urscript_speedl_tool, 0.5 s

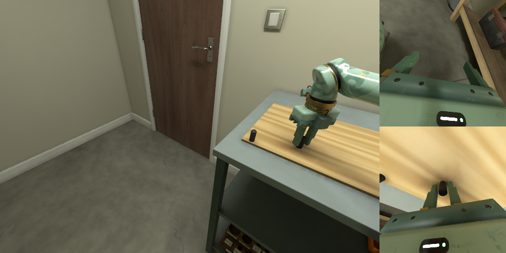R 361 353 432, 0 100 0, 99 0 12, 26. L -285 855 -418, 29 51 -81, -82 -31 -48, 110. Base. Head -14 34. Camera 1238, 0 56 83, 100 0 0

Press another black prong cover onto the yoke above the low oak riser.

speedl(in_tool([0.000, 0.000, -0.030, 0.00, 0.00, 0.00]), a=5) # right
rq_move(255) # right
speedl(in_tool([0.000, 0.000, 0.000, 0.00, 0.00, 0.00]), a=5) # left
rq_move(0) # left
set_base([0.000, 0.000, 0.000])
set_head([0.00, 0.00])
